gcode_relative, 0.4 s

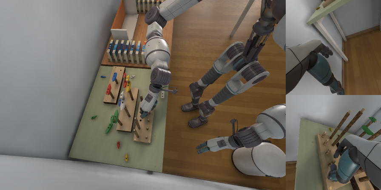R 561 107 811, 6 4 -100, 85 52 7, 12, tips 24 35 133, 26 81 135, 9 54 92. L 249 382 652, 0 0 -100, -100 0 0, 119, tips 21 14 152, 30 -130 154, 6 -130 154. Base. Camera 618 406 1627, -6 -46 -89, -96 27 -8

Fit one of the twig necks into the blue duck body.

T1 G91 G1 X-0.4 Y0.0 Z-12.8 A-0.1 B0.1 C0.0 S6.4
T1 M100 (thumb) 0.1 2.7 0.1
T1 M100 (index) 0.8 -7.1 0.2
